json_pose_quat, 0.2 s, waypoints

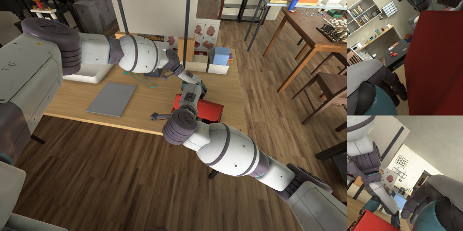R 630 20 189, 60 -12 -80, 78 -15 61, 44, tips 21 26 153, 30 91 154, 6 91 154. L 781 15 62, -1 -20 -98, 7 98 -20, 59, tips 21 -18 153, 30 -98 154, 6 -98 155. Base. Camera 190 16 630, 60 12 -79, 20 -98 0
{"right": {"position": [0.630, 0.020, 0.189], "rotation": [0.247, 0.731, 0.602, 0.204], "gripper": 0.044, "thumb": [0.021, 0.026, 0.153], "index": [0.030, 0.091, 0.154], "middle": [0.006, 0.091, 0.154]}, "left": {"position": [0.781, 0.015, 0.062], "rotation": [0.003, -0.037, -0.994, 0.100], "gripper": 0.059, "thumb": [0.021, -0.018, 0.153], "index": [0.030, -0.098, 0.154], "middle": [0.006, -0.098, 0.155]}, "base": [0.000, 0.000, 0.000]}

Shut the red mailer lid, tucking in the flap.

{"right": {"position": [0.632, 0.019, 0.173], "rotation": [0.302, 0.711, 0.586, 0.246], "gripper": 0.045, "thumb": [0.022, 0.025, 0.154]}, "left": {"position": [0.781, 0.015, 0.060], "rotation": [0.005, -0.036, -0.994, 0.101], "index": [0.030, -0.097, 0.154]}}
